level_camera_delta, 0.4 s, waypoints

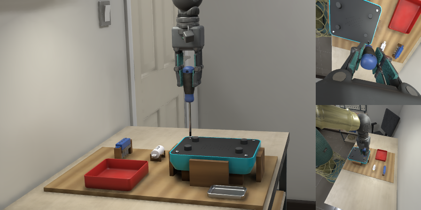R 78 226 1425, -1 100 1, -95 -1 32, 31. Base. Camera 1339, -1 20 98, 100 4 0

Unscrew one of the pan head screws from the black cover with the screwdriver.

R500503501500395499469 B501500500
